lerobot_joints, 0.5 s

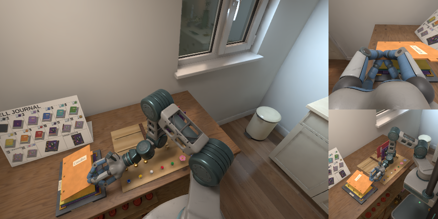R joints 34 -61 61 125 -76 -25 45, 378 342 123, -6 96 -27, 73 -14 -67, 5, tips 0 -12 156, 11 0 156, 0 12 157, -12 0 156. Torso joints 576. Base. Camera 18 136 793, 69 -24 -69, -33 -94 0
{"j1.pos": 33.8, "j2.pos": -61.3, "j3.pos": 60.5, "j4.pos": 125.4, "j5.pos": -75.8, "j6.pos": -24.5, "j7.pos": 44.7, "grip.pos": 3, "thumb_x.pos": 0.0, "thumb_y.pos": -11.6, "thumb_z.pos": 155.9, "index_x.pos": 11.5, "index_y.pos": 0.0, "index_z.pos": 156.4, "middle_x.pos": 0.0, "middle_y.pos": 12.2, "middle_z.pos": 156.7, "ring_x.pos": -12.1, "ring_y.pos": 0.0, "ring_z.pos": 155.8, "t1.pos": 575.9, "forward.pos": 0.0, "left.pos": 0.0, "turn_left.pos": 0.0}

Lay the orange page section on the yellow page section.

{"j1.pos": 34.7, "j2.pos": -63.5, "j3.pos": 68.0, "j4.pos": 119.5, "j5.pos": -80.8, "j6.pos": -26.8, "j7.pos": 41.3, "grip.pos": 0, "thumb_x.pos": 0.0, "thumb_y.pos": 9.5, "thumb_z.pos": 141.9, "index_x.pos": -21.4, "index_y.pos": 0.0, "index_z.pos": 130.6, "middle_x.pos": 0.0, "middle_y.pos": -22.3, "middle_z.pos": 130.1, "ring_x.pos": 20.4, "ring_y.pos": 0.0, "ring_z.pos": 131.0, "t1.pos": 576.0, "forward.pos": 0.0, "left.pos": 0.0, "turn_left.pos": 0.0}
